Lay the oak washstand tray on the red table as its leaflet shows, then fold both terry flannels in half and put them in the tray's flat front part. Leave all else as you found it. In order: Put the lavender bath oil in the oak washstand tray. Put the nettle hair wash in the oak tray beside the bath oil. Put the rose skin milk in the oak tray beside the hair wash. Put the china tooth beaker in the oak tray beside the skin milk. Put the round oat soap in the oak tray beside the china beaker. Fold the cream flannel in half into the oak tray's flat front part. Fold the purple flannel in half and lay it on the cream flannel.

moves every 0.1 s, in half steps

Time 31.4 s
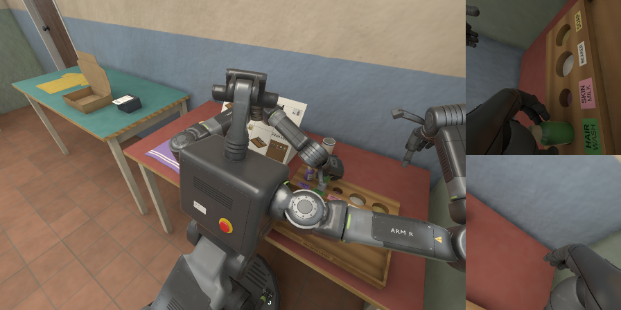C540 R646622392500600501561500579096t515488623i521606624m504606625r487607622l472604602e620609303 L590657402501589545400501499040t515481624i524425625m506427626r490458557l478459551e523602448

Lt500502500i500498500r500501504l501501503
Lr500503504l501501506
Lr500501505
Ll500501504
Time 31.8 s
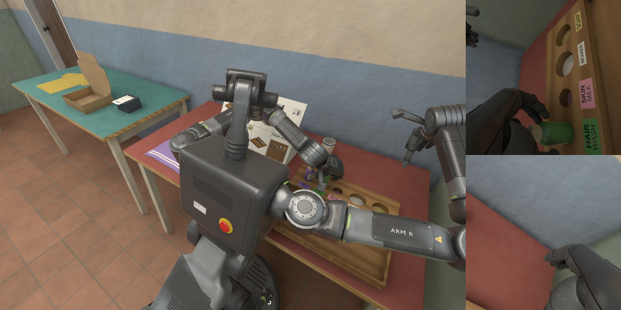C540 R646622392500600501561500579096t515488623i521606624m504606625r487607622l472604602e620609303 L590657402501589545400501499045t515483624i524423625m506423626r490461563l479460558e523602448

Lr500499503
hold
Lr500500501
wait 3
Ri501500500r500492501l500499501
Ri502500500m501500500r500462496l502480507
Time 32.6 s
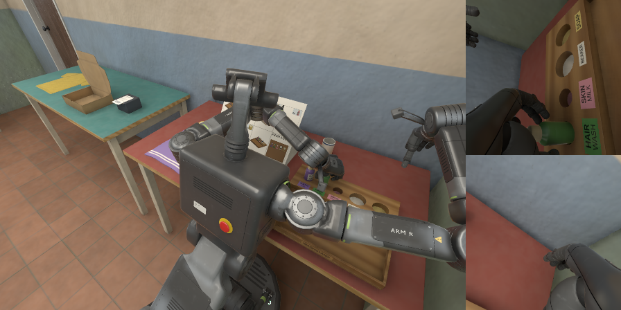C540 R646622392500600501561500579096t515488623i521606624m504606625r487605622l472604602e620609303 L589657402501589545400501499045t515483624i524423625m506423626r490460566l478461559e523602448

Rm502500500r502437471l505448498
Ri502500500m502500500r502447450l507438471
Rr502474451l505459452
Rr501495473l502486462
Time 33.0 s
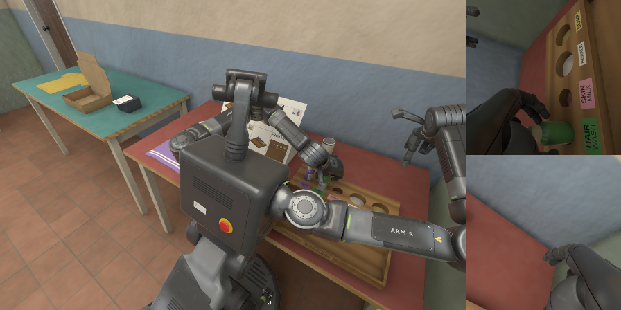C540 R646622392500600501561500579096t515488623i524605624m506606625r489540576l479538578e620609303 L589657402501589545400501499045t515483624i524423625m506423626r490460566l478461559e523602448

Rl500500482
hold
Rt500505501i500492501m500494500r500501498 L498486498t500506500i500494500m500495500
Rt500511501i500486501m500489500 L498464498498498498500m500494500
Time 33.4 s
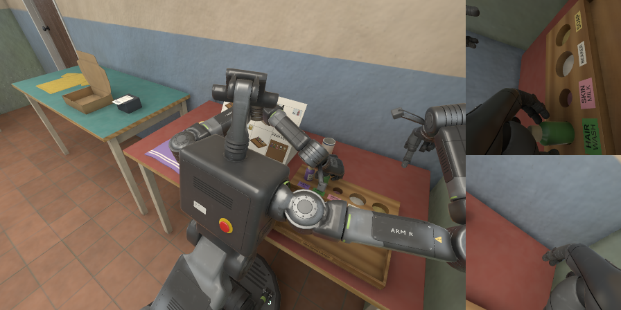C540 R646622392500600501561500579096t515489623i524603625m506605625r490540567l478538560e620609303 L590656402501589545400501499047t515484624i524422625m506422626r490460566l478461559e523602448

Rt500511501i500486500m500488500 L493438505498494498500
Rt500512500i500490500m500488500 L484418513498492498500e480448503
R487498504t500505500m500495500e500504502 L468412526496492499500e457410509
R467502512t500506500m500495500e500498502 L450416541496492499500e433398521
